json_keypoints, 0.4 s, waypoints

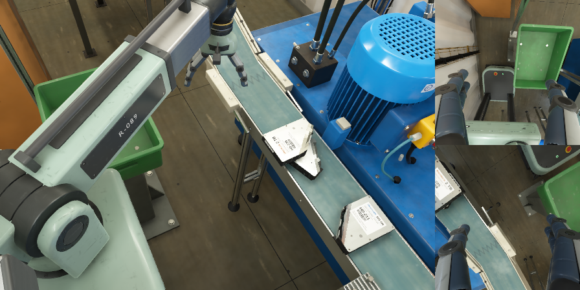R 311 -609 904, -8 4 -100, 46 89 0, 126, tips 0 -75 146, 12 74 147, -12 74 147. L 532 -97 1065, 0 0 -100, 0 -100 0, 126, tips 0 75 145, 12 -74 147, -12 -74 147. Camera -241 -299 1523, 49 -29 -82, -45 -89 5
{"right": {"points": [320.2, -614.7, 1023.1, 277.2, -674.1, 903.3, 345.0, -544.7, 903.9], "thumb": [0.0, -74.9, 145.6], "index": [11.5, 73.6, 146.7], "middle": [-11.5, 73.6, 146.7]}, "left": {"points": [531.8, -96.7, 1185.2, 531.8, -169.6, 1065.2, 531.8, -23.5, 1065.3], "thumb": [0.0, 75.2, 145.4], "index": [11.5, -74.1, 146.5], "middle": [-11.5, -74.1, 146.5]}}

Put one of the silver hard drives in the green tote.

{"right": {"points": [240.6, -694.0, 992.1, 166.8, -714.4, 874.3, 290.0, -635.9, 874.1]}}
